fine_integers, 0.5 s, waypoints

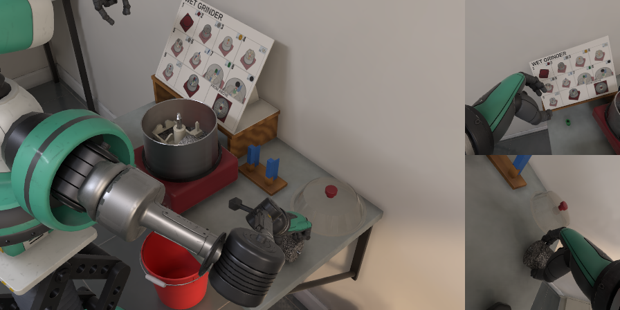R 434 -396 40, -1 -18 -98, 100 -3 0, 59, tips 15 9 125, 24 83 125, 6 83 125, -10 40 59, -21 40 54. L 586 319 404, 15 -39 -91, -97 10 -21, 40, tips 15 -19 124, 24 -74 125, 7 -74 125, -10 -40 66, -22 -39 59. Base. Camera -284 -747 1050, 60 45 -67, 60 -80 0
43368,-39609,4037,21579,21043,-1935,5942,1521,856,12476,2363,8316,12544,590,8279,12514,-976,4020,5914,-2127,4025,5352,58643,31898,40389,19261,-22196,6050,4028,1503,-1892,12450,2381,-7442,12549,651,-7397,12536,-964,-4020,6564,-2171,-3935,5927,0,0,0

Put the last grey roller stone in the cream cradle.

43612,-37538,9234,21616,21058,-1856,4489,1897,5506,11178,2171,5742,12048,537,5808,11816,-975,4159,5638,-2123,4119,5188,58629,31916,40394,19260,-22196,6052,3981,1486,-1894,12449,2377,-7504,12545,653,-7392,12539,-964,-4021,6576,-2157,-3936,5933,2,-6,-3
